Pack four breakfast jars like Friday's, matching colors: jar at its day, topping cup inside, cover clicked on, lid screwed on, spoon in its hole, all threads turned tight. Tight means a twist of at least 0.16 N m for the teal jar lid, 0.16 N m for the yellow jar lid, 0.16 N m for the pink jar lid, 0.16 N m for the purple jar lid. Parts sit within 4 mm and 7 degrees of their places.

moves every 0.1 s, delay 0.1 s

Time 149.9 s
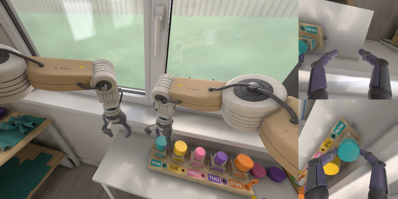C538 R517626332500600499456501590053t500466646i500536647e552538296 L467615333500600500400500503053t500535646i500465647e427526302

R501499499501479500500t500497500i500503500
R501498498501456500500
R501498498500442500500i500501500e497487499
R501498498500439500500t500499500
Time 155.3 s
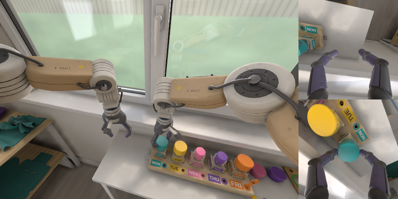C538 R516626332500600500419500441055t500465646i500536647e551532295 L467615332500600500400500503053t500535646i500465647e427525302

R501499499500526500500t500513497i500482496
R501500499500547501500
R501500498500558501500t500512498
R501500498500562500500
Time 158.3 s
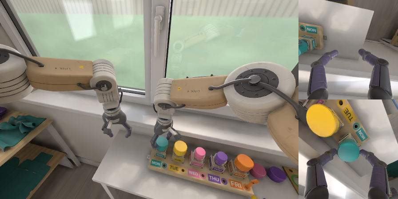C538 R516626332500600500418500442060t500462646i500538647e552532295 L467615332500600500400500504053t500535646i500465647e427526302

Rt500505500i500495500e498507500
R501499498500499500500t500501500i500498500
R501499498500500500500t500505499i500491499
R501499498500506500500t500509498i500485497
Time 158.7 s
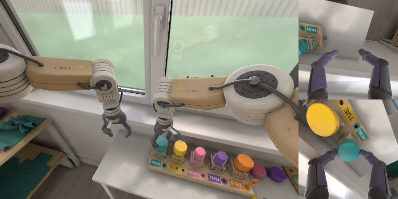C538 R516626332500600500419500441054t500465646i500536647e552533295 L467615332500600500400500503053t500535646i500465647e427525302

R501500498500526500500t500512497i500482496
R501500498500547500500
R501500499501559500500t500512497i500482496
R501500498501561500500
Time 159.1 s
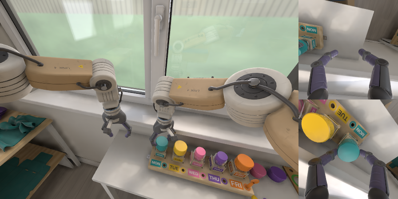C538 R516626332500600500404500470052t500466646i500534646e552536295 L467615332500600500400500503053t500535646i500465647e427525302

R502500498500562500500e498506499
R501500499500562500500
R501499498500562500500e497501499
R501500498500558500500e498501499
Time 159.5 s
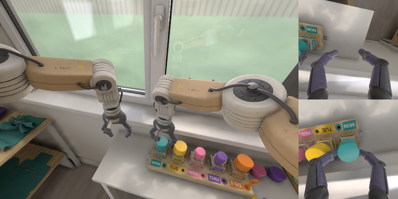C538 R516627332500600500415500553051t500466646i500534646e552539296 L467615333500600500400500503053t500535646i500465647e427526302

R501499499501537500500
R501499498
hold
R501499498500500500500
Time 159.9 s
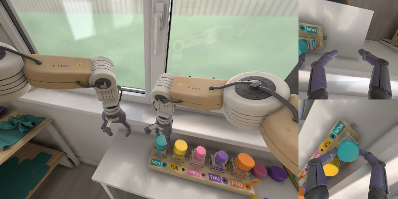C538 R516625332500600500456500590051t500466646i500534646e552537296 L467613332500600500400500503053t500535646i500465647e427524302

hold
hold
Rt500510499i500487498
R501499499500499501500t500503500i500496500
R501499499500500501500t500499500i500501500
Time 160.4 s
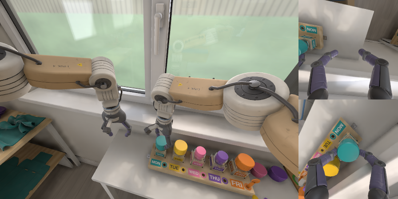C538 R516625332501600500456500590052t500466646i500534646e552537295 L467613332500600500400500503053t500535646i500465647e427524302

R501499498500498500500t500497500i500503500
R501499498500480500500t500497500i500503500
R501498498500457500500
R501498498500443500500
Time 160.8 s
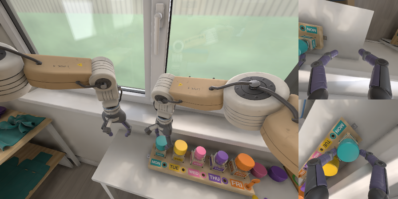C538 R516625332500600500447500585057t500462646i500536646e552537295 L467613332500600500400500503053t500535646i500465647e427524302

R501498498500439500500i500501500
R501498498500437500500i500501500
R502498498500436500500e498495499
R501499498500436500500i500501500
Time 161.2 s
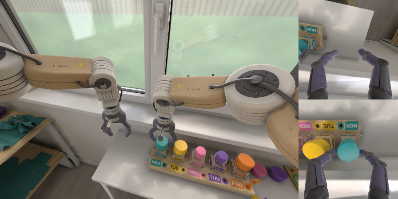C538 R516625332500600500402500518059t500461646i500537646e552533295 L467613332500600500400500503053t500535646i500465647e427524302

R501499498500441500500e499502500
R501498498500461500500
R501499498
R501498499500497500500
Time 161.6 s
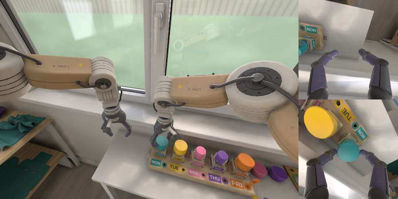C538 R516625332500600500417500444060t500461646i500538646e552532295 L467613332500600500400500503053t500535646i500465647e427524302

R501499498500500500500
Rt500505500i500495500
R501499498500500500500
R501499499500499500500t500505500i500495500
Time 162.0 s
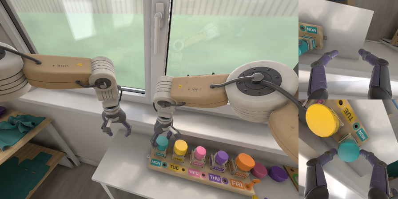C538 R516625332500600500418500442058t500462646i500537646e552531295 L467613332500600500400500503053t500535646i500465647e427524301

R501499499500498500500t500502500i500497500
Rt500506499i500490499
R501498498500500500500t500510498i500484497
R501499498500506500500t500511498i500482497
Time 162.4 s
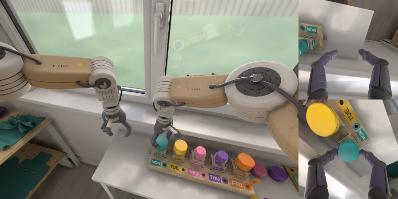C538 R516625332500600500419500441054t500465646i500536647e552532295 L467613332500600500400500503053t500535646i500465647e427524302

R501499498500526500500t500512497i500482496
R501500498500547500500
R502500499501558500500
R502500499501560500500t500512498
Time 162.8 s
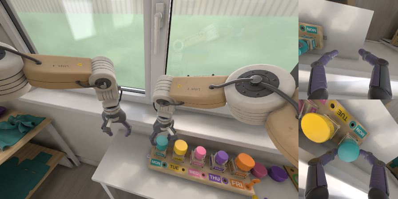C538 R516625332500600500404500471052t500466646i500534646e552534295 L467613332500600500400500503053t500535646i500465647e427524302

R502500498500561500500e498510501
R501500498500562500500e496505500
R501500498500562500500e497502500
R501500498500557500500
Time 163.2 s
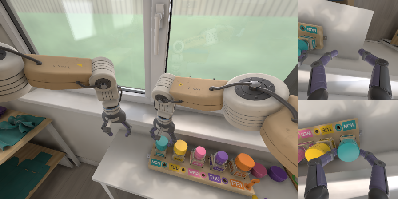C538 R516626332500600500415500553052t500465646i500534646e552538296 L467614332500600500400500503053t500535646i500465647e427525302

R501499499500537500500e497502499
R501500499500516500500
hold
hold
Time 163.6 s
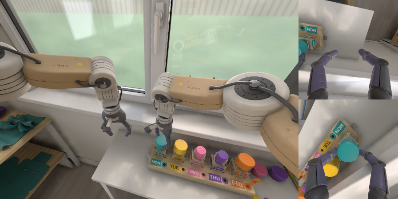C538 R516624332500600499456501590052t500465646i500534646e552537295 L467613332500600500400500503053t500535646i500465647e427524302

R501499498501499500500t500510498i500487498
R501499498501498500500t500503500i500496500
R501499499500499500500t500499500i500501500
Rt500497500i500503500
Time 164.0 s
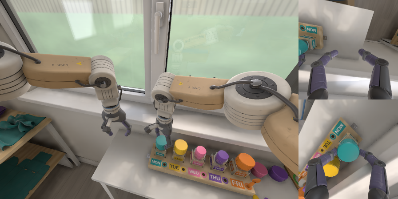C538 R516624332500600500456500590053t500465646i500534646e553537296 L467612332500600500400500503053t500535646i500465647e427524301

R501499498500489500500t500497500i500503500
R501498498500475500500
R501498498500458501500
R501498498500445501500i500501500
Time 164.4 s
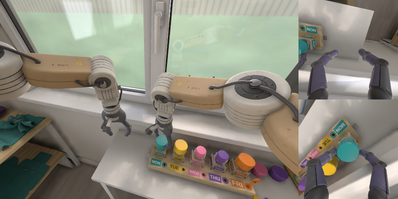C538 R516624332500600500442501581059t500461646i500537646e552536295 L467612332500600500400500504053t500535646i500465647e427524301

R502498498500439500500
R502498498500438500500i500501500
R501499498500436500500e497496500
R501499498500441500500e498501501
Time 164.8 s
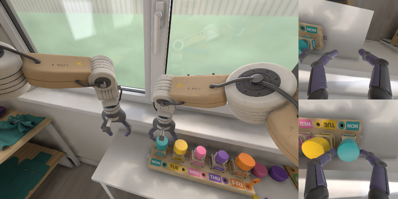C538 R516624332500600500401500513060t500461646i500538646e552532295 L467612332500600500400500503053t500535646i500465647e427524301

R501499498500461500500
R501499498500483500500
hold
hold
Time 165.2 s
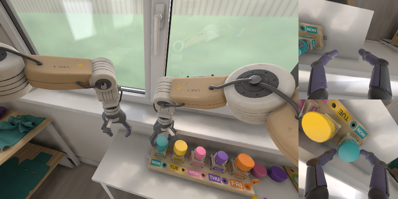C538 R517626332500600500409500458061t500461646i500538646e552533295 L467614332500600500400500503053t500535646i500465647e427525302

Rt500505500i500495500
R501499498500500500500
R501499498500499500500t500505500i500495500
Rt500501500i500499500
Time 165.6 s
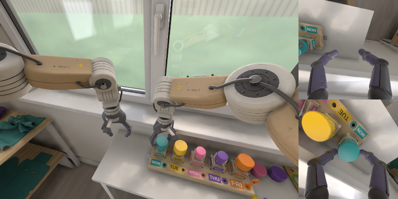C538 R516626332500600500410500457056t500464646i500536647e552533295 L467614332500600500400500503053t500535646i500465647e427525302

Rt500509498i500487498
R501499498500504500500t500517496i500475494
R501499498500519500500t500523493i500466489
R501500498501533500500t500522494
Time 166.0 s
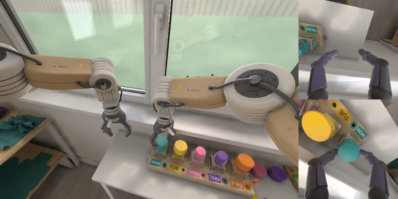C538 R516626332500600500409500458052t500466646i500535646e552533295 L467614332500600500400500503053t500535646i500465647e427525302

R501500498501542500500t500524493i500466489
R501499498500543501500
R501500498500543501500
R501500498500542500500
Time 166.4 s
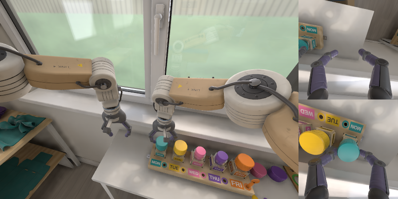C538 R516626332500600500400500510051t500466646i500534646e553536295 L467614332500600500400500503053t500535646i500465647e427525302

R501499498500538500500e497505500
R501499499500531500500
R501499499500519500500
hold
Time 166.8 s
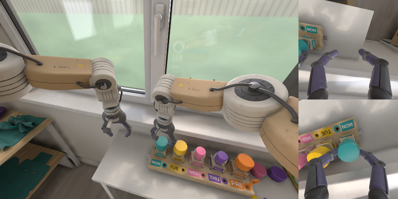C538 R516626332500600500418500558051t500466646i500534646e553539296 L467614332500600500400500503053t500535646i500465647e427525302

hold
R501499499501507500500
R501499499501512500500e499499500
R501499499500510500500
